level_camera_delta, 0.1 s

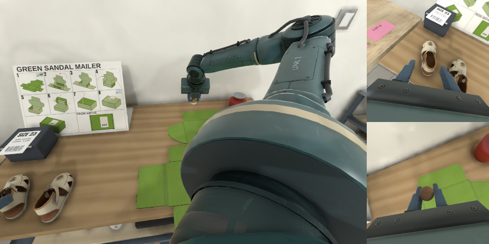R 46 378 662, -1 87 50, 100 1 0, 27. L -473 410 196, -36 64 67, 88 1 47, 64. Base. Head -60 38. Camera 496, 0 61 79, 100 0 0

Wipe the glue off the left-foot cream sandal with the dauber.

R544497518500519499473 L500500500 B500500500 E500500
